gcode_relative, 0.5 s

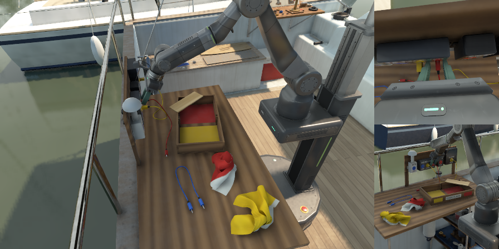R 753 -87 177, 51 2 -86, 3 -100 0, 31. Base. Camera 674 789 765, -9 -74 -66, -98 17 -5

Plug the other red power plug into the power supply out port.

G91 G1 X-23.2 Y27.9 Z48.8 A-0.5 B0.7 C11.6 S31.6
M100 (base) 0.0 0.0 -0.1
